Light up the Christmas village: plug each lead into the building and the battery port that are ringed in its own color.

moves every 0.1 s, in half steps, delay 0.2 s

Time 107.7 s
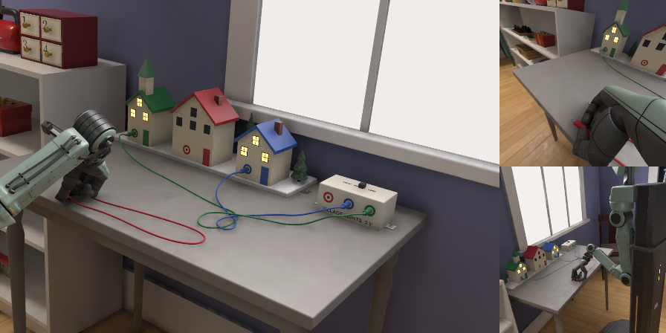C519 R401645567455589497519513597001t522541629i524569630m508552590r486549580e367628486

Rt501506497i501495497m500500497r500500497
Rt501509496i501492496m500500496
R498502498498500502500t501509496i501492496r500500496
R498492498i501492496m500500496r500500496
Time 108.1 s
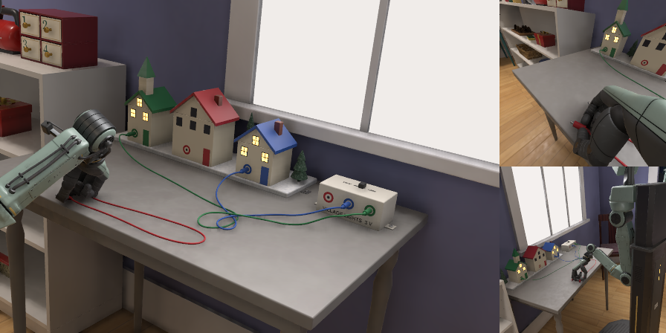C519 R401645567455589497519513597000t522542628i525568630m508552589r486549579e367628486

R500480498m500500496
R500470500t501506497i501493496m500500496r500500497
R500468500t501504499i501495498m500500496r500501497
R500472500t501503499i501496498m500500496r500501497
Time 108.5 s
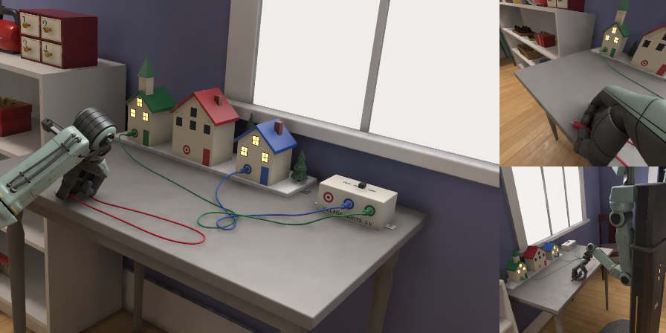C519 R401642566455589496519514597000t522543628i524568631m508552583r486549574e369628488

R500480500r500501497
R500490500m500501497r500501497
hold
hold
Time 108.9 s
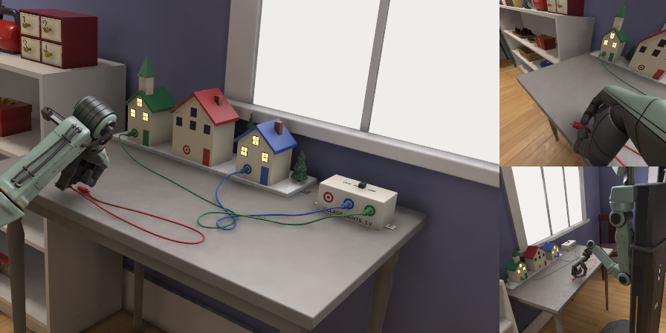C519 R401637566454589496519514597000t522543628i525568631m508553579r486550571e371628489

R513494516500514500500
R526490529500530500500
R532490534502536498500
R534490536502538498500t501504498i501495497r500501499
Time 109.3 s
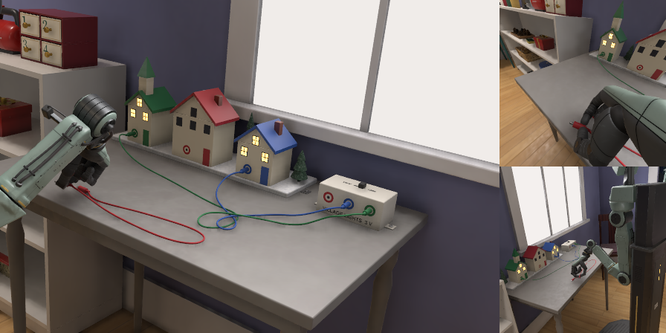C519 R403636569454589499526514596000t522543628i525568631m508554577r486551569e372628490

R532490536502540498500t501505498i501494497
R532492536502540498500t501506497m500501499
R532492536502538498500t501507497i501493496
R532492538500538498500t501508496i501492495
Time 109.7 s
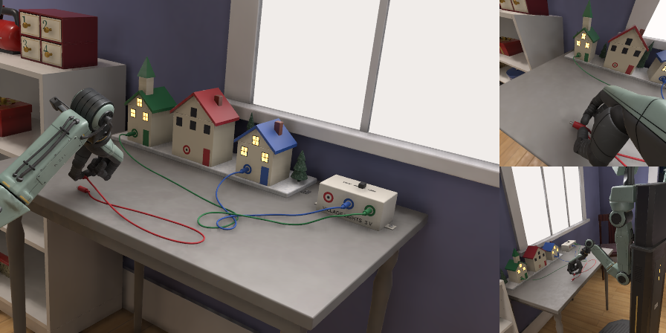C519 R410634577457589513553513584000t522543628i525568631m508554577r486552568e374628491

R532494538500538498500
R532496536502538498500i502491495
R532496536502538498500
R532496536500540498500
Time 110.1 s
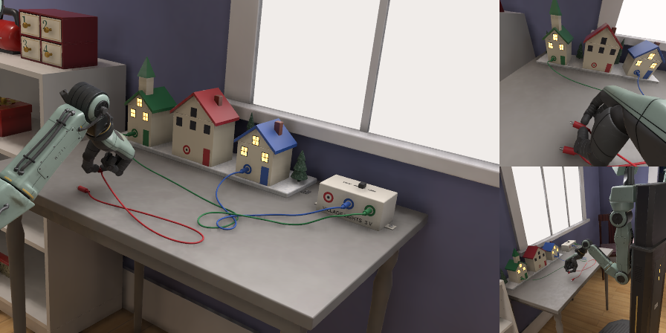C519 R417632585462590523572513568000t522543628i524568631m508554576r486552568e376629493

R532498538500540498500
R530498539500538498500
R530500539500538498500
R530500539500538498500
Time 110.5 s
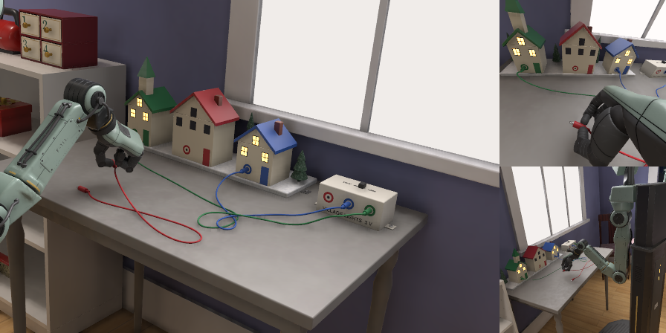C519 R426632595473590534591512540000t522543628i525568631m508554576r486552568e381629500

R531500541500538498500
R531500541500538498500
R530502539500538498500
R530502539500538498500
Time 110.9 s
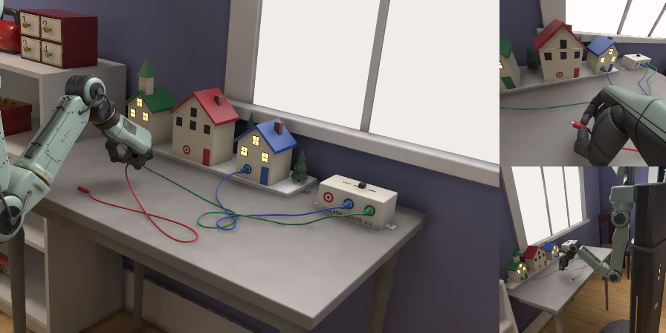C519 R433632604484590540599511513000t522543628i525568631m508554576r486552568e385628510

R529502541498538498500
R529502543498538498500
R529504543498538498500
R529504541498538498500
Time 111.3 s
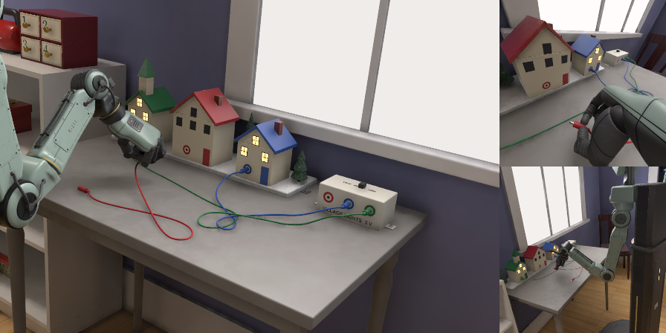C519 R440632613497591542598511483000t522543628i525568631m508554576r486552568e388625523

R529504541500538498500
R527504543500536498500
R528506545498530500500
R529506543498522500500
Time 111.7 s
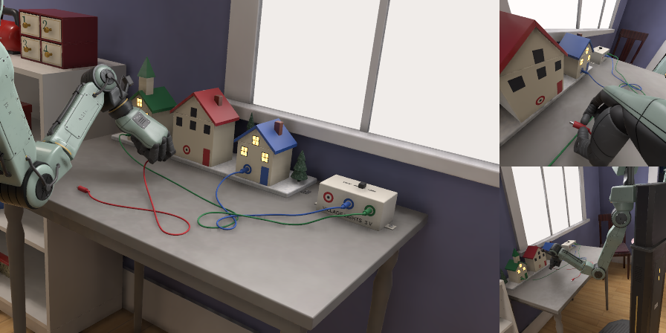C519 R446633621509591540591509459000t522543628i525568631m508554576r486552568e390621534

R525506534500512500500
R517504525
R509500514
R503498505t502505498i501494497r500500499
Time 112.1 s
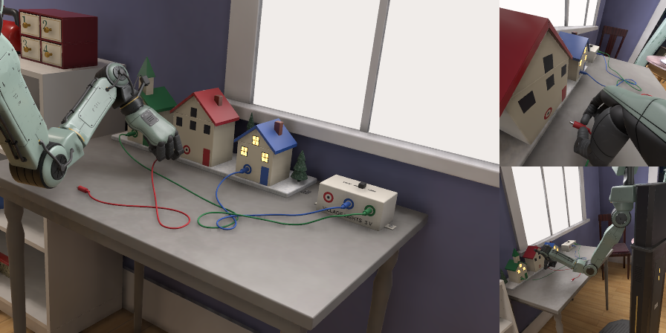C519 R453635631516592537582509444000t522543628i525568631m508554576r486552568e394614548

R500500502t501503499i500496498
hold
R500500500r500500501
Rm500499501
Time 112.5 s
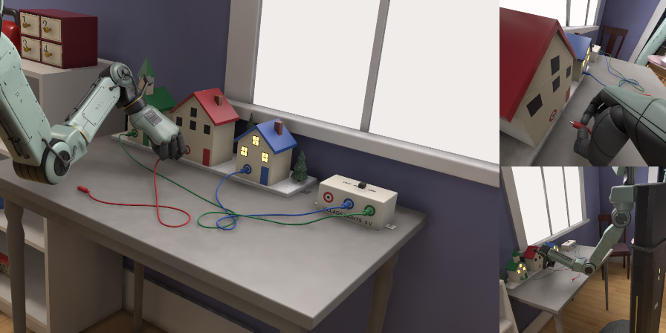C519 R454635632515591537582509444000t522543628i525568631m508554576r486552567e394614548

R502500502
R506500509498502500500
R512498518495504503500
R515498523493506506500
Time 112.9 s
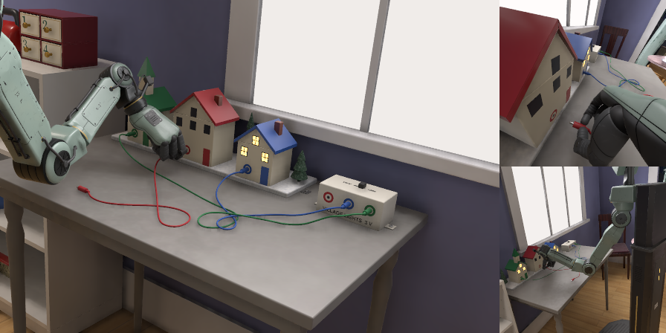C519 R454635633516592537582509443000t522543628i524568631m508553577r486552568e395613549

R515498523493506506500
R514500520493504506500
R511500516495504503500
R509498512
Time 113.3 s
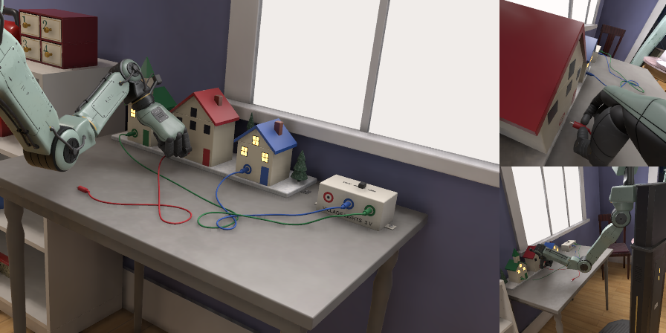C519 R458635638513594531579509440000t522543628i524568631m508553577r486552568e398607557

R506498511
R506500509
R506500507
R503500505
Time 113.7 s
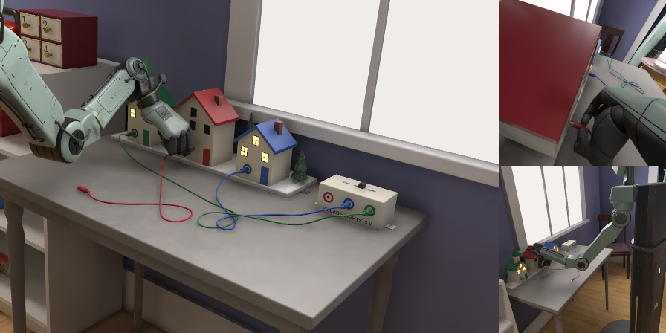C519 R459635640513594530579508439000t522543628i524568631m508553577r486552568e399605560

hold
hold
Rt501505498i501494497
Rt502507497i502492496
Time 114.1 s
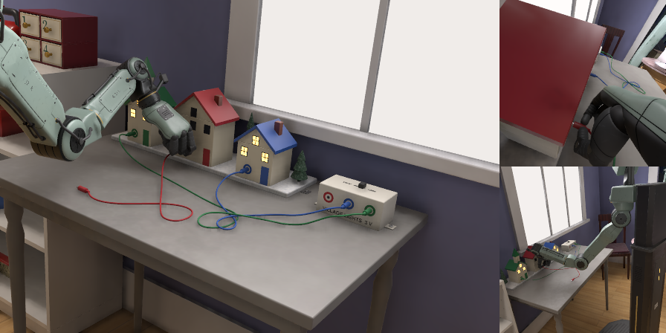C519 R460635641513594530579509439000t522543628i524568631m508553577r486552568e400604561

Rt503514493i503486492m500500501r500499501
Rt503521488i504480486
R503500505t504523486i504478484m501500500
R506498509i503477483m500500499r500501499
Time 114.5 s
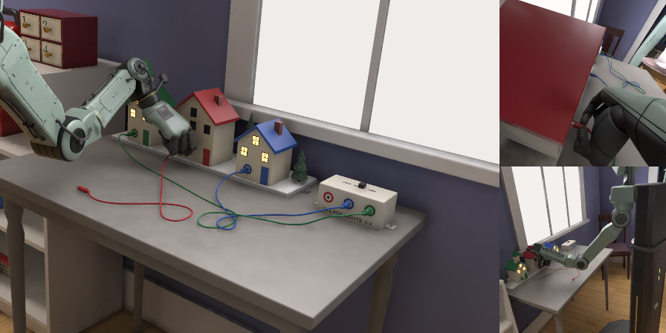C519 R460635640513594530579509439000t523544628i526568631m508553577r486551569e400604560

R506498511
R507500513t505523487i505477484
R509498514m500501499
R510498516
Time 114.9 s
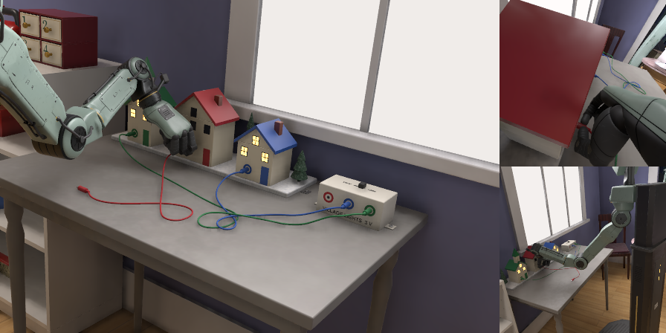C519 R460635642513595530578508439000t521544628i525568631m508553577r486552568e400603562

R510498516
R510496516
hold
hold
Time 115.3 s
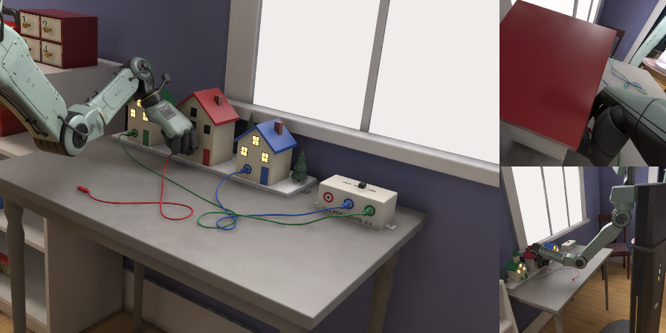C519 R461635643513595530578508438000t519545628i524568632m508554576r486552568e401601563

R503498505
R498498498
R498498498
Rt505523486
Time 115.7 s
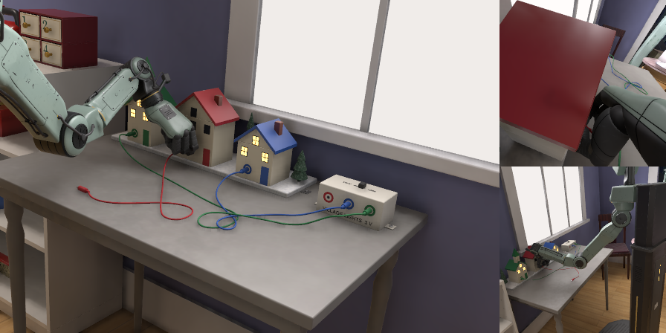C519 R461635643513594530579509439000t520545628i524568632m508554576r486552568e401602562

hold
hold
hold
Rt504522487i505478485
Rt502511494i502488493
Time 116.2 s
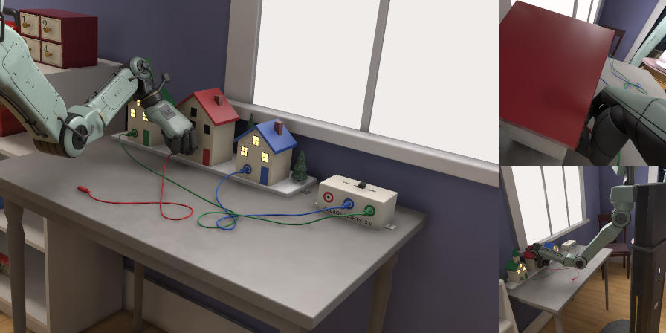C519 R461635643513594530579509439000t521545628i524568632m508554576r486552568e400602562

Rt500499500i500499500
Ri500501500
R500500500t500499500
Rt500499500i500501500
Rt500498500i500501500
Rt500494500i499506499m500500501r500499501
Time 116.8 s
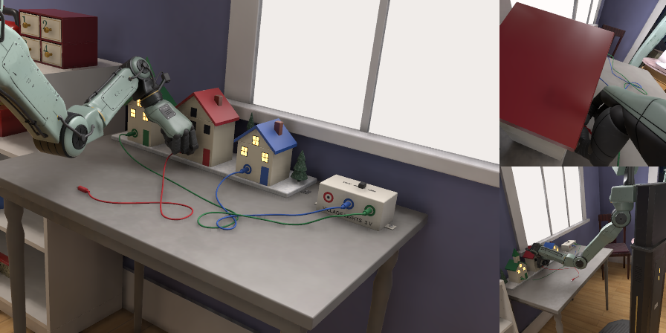C519 R461634643513594530579509439000t520543628i524569632m508554576r486552568e400602562

Rt501492500i499510498m500499506r500498505
Rt501494500i499507499m500498509r500499506
Ri500503500m500498509r500499506
Rt501500500i500499500m500500507r500499506
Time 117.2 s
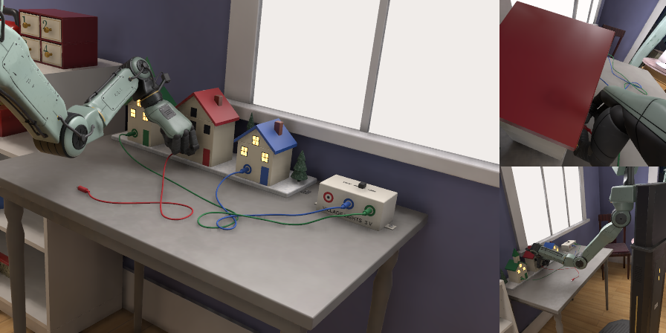C519 R461635643513594530579509439008t521538628i524575631m508554578r486551569e400602562

Rm500500505r500498505
R497490495r500499504
R491476486
R482464473500496500500
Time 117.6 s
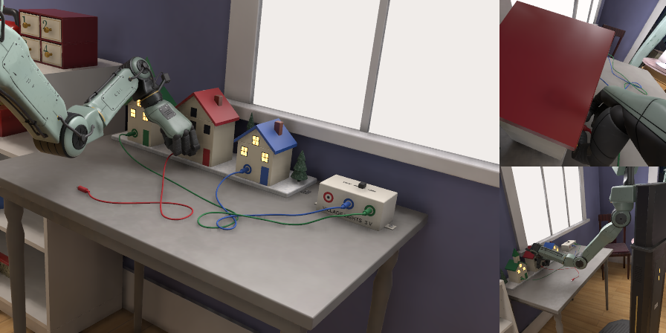C519 R461635643513594530579509439011t522535628i523578631m508553588r486549578e400602562

R473460461500492500500
R470468455500482500500
R473480457500470498500
R475490458502464498500
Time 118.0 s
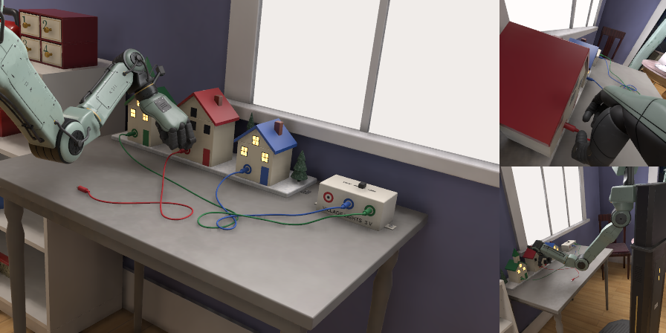C519 R456627636512594531582509443010t522536628i523577630m508552589r486549579e398608556

R475496458502462500500
R475500456502462500500
R475502458502462498500
R473504459502462498500
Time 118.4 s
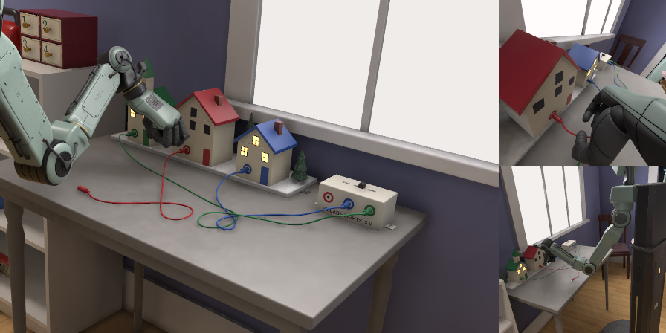C519 R450625627504594535594508467010t522536628i523577630m508552589r486549579e394617542

R473504459502462500500
R475504458504464499500
R475506458504464499500
R475506458502462500500
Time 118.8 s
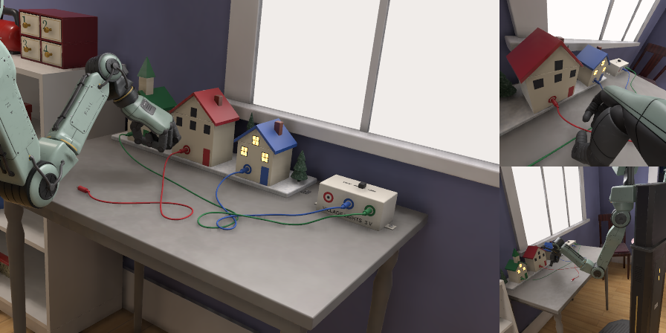C519 R444625617495593536600507496010t522536628i523577630m508552589r486549579e391623528

R473506461502462500500
R473506461502462500500
R475506458502462502500
R475506458504462501500
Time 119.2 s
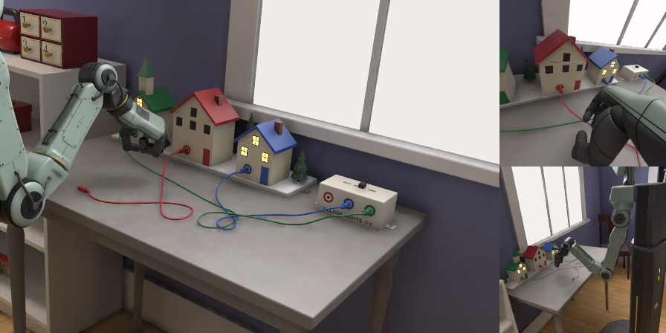C519 R438627608486593535597506524010t522536628i523577630m508552589r486549579e388627515

R473506461504462501500
R473506461502462502500
R475506460502462502500
R475506460502462502500
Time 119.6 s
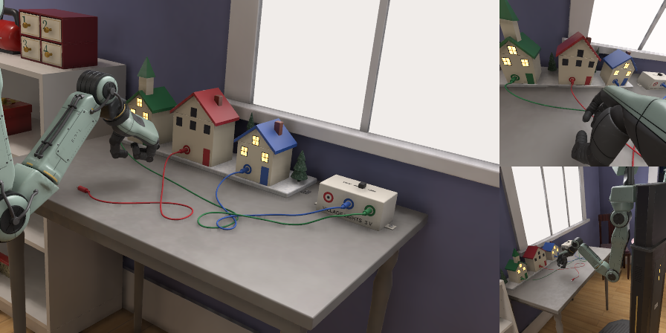C519 R432628600477592532587505548010t522536628i523577630m508552589r486549579e385628506

R475504460502464502500
R473506461500464502500
R474506463502462502500
R472510463502460502500
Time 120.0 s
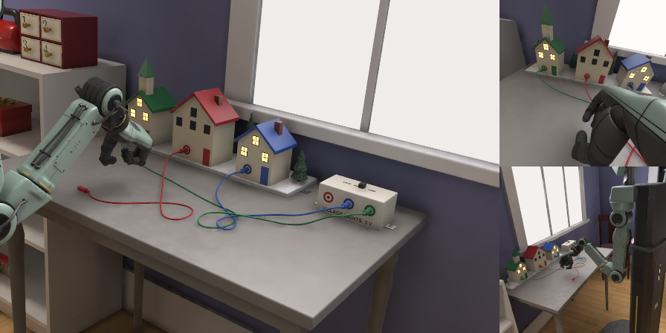C519 R425629590467591525568504574010t522536628i523577630m508552589r486549579e381629499

R472510463500462502500
R471514467501462504500
R470520472501462504500
R474524481500472502500
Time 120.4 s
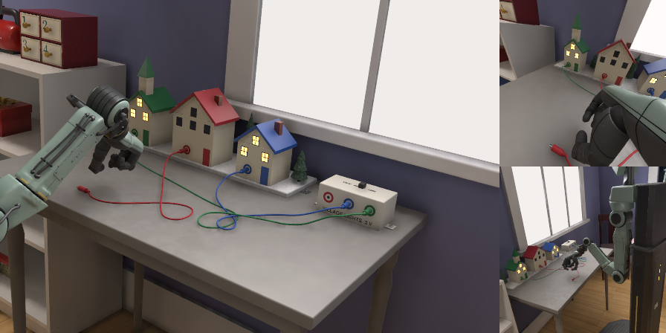C519 R420630583461591517547503588010t522536628i523577630m508552589r486549579e379629497

R480524494500486502500
R488516500
R495508503498498500500
hold
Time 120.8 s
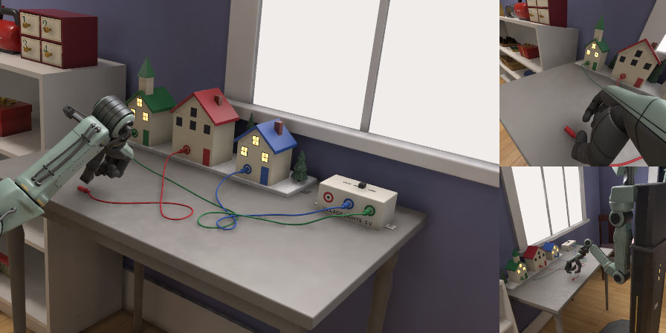C519 R413636578457590509527503596010t522536628i523577630m508552589r486549579e377629495

hold
R498502500
R486512503
R476524505
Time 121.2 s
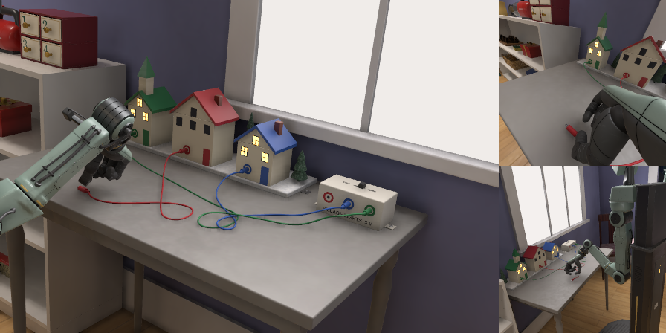C519 R413636578457590508526504596010t522536628i523577630m508552589r486549579e377629495

R476532505
R485534505
R492530502
R498520500
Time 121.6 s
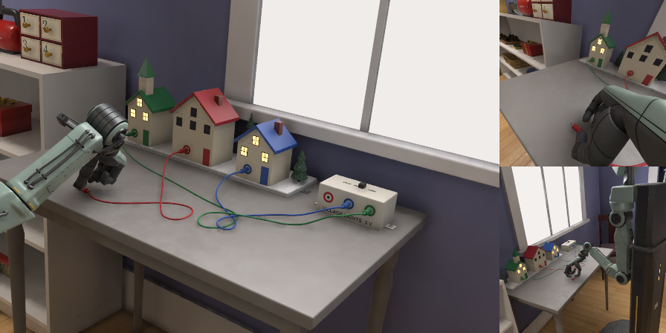C519 R409642579457590508526504596010t522536628i523577630m508552589r486549579e373628491

R500510500
hold
R500504498500500500500
hold
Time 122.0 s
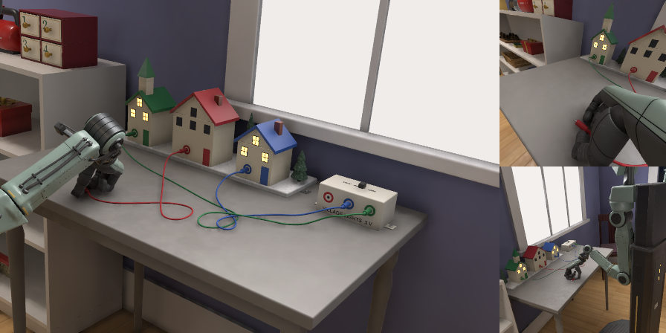C519 R408645580457590508526504596010t522536628i524577630m508552589r486549579e372628490

Rt500501500i500499501
Rt500504500i500496501
hold
Ri500496500
